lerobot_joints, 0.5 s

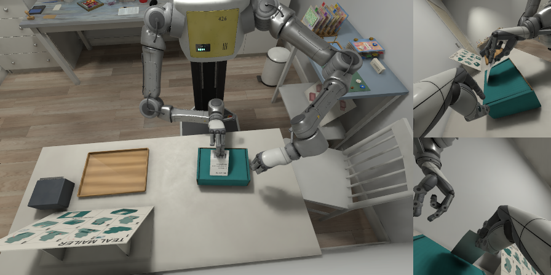R joints 32 20 -69 102 -61 -84 89, 610 -15 152, 86 -10 -50, 49 -6 87, 0, tips 17 42 134, 26 53 135, 7 54 135, -11 47 60. L joints 64 55 -64 91 118 -46 -49, 676 133 127, 3 -25 -97, -15 96 -25, 6, tips 16 -35 134, 17 -67 135, 7 -48 80, -11 -43 71. Torso joints 728. Base. Camera 963 -89 873, -51 3 -86, 8 100 -1
{"right_j1.pos": 31.9, "right_j2.pos": 20.2, "right_j3.pos": -69.0, "right_j4.pos": 101.7, "right_j5.pos": -61.0, "right_j6.pos": -84.0, "right_j7.pos": 89.2, "right_grip.pos": 0, "right_thumb_x.pos": 17.1, "right_thumb_y.pos": 41.9, "right_thumb_z.pos": 134.3, "right_index_x.pos": 25.8, "right_index_y.pos": 53.1, "right_index_z.pos": 135.4, "right_middle_x.pos": 7.4, "right_middle_y.pos": 54.0, "right_middle_z.pos": 134.9, "right_ring_x.pos": -10.7, "right_ring_y.pos": 47.0, "right_ring_z.pos": 60.1, "left_j1.pos": 64.0, "left_j2.pos": 54.6, "left_j3.pos": -64.4, "left_j4.pos": 91.0, "left_j5.pos": 117.8, "left_j6.pos": -46.3, "left_j7.pos": -49.4, "left_grip.pos": 6, "left_thumb_x.pos": 15.9, "left_thumb_y.pos": -34.7, "left_thumb_z.pos": 134.2, "left_index_x.pos": 17.0, "left_index_y.pos": -67.0, "left_index_z.pos": 135.3, "left_middle_x.pos": 6.9, "left_middle_y.pos": -47.6, "left_middle_z.pos": 80.2, "left_ring_x.pos": -11.0, "left_ring_y.pos": -43.1, "left_ring_z.pos": 70.9, "t1.pos": 728.2, "forward.pos": 0.0, "left.pos": 0.0, "turn_left.pos": 0.0}

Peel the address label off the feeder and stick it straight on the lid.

{"right_j1.pos": 30.4, "right_j2.pos": 20.0, "right_j3.pos": -69.9, "right_j4.pos": 101.0, "right_j5.pos": -62.7, "right_j6.pos": -84.1, "right_j7.pos": 90.6, "right_grip.pos": 0, "right_thumb_x.pos": 16.1, "right_thumb_y.pos": 58.8, "right_thumb_z.pos": 128.3, "right_index_x.pos": 23.1, "right_index_y.pos": 46.4, "right_index_z.pos": 132.5, "right_middle_x.pos": 6.1, "right_middle_y.pos": 46.8, "right_middle_z.pos": 130.8, "right_ring_x.pos": -10.7, "right_ring_y.pos": 46.4, "right_ring_z.pos": 60.2, "left_j1.pos": 64.6, "left_j2.pos": 54.3, "left_j3.pos": -65.1, "left_j4.pos": 91.2, "left_j5.pos": 117.0, "left_j6.pos": -46.1, "left_j7.pos": -48.3, "left_grip.pos": 6, "left_thumb_x.pos": 15.8, "left_thumb_y.pos": -34.8, "left_thumb_z.pos": 134.2, "left_index_x.pos": 16.9, "left_index_y.pos": -67.3, "left_index_z.pos": 135.3, "left_middle_x.pos": 6.7, "left_middle_y.pos": -46.7, "left_middle_z.pos": 80.0, "left_ring_x.pos": -11.0, "left_ring_y.pos": -43.1, "left_ring_z.pos": 71.0, "t1.pos": 728.2, "forward.pos": -0.1, "left.pos": 0.1, "turn_left.pos": 0.0}
